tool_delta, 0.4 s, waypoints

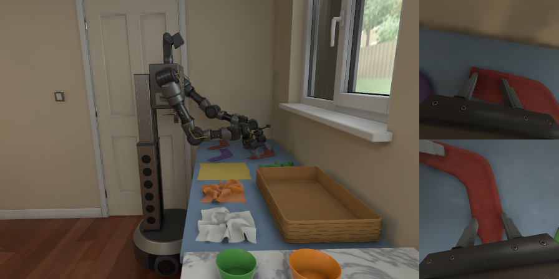R 287 479 1606, 39 90 20, 45 0 -89, 50. L 419 478 1793, 56 82 -6, -10 0 -100, 51. Base. Camera 1299, 0 22 98, 100 2 0

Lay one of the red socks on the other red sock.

R496500506500500501500 L498500504501499500500 B500500500
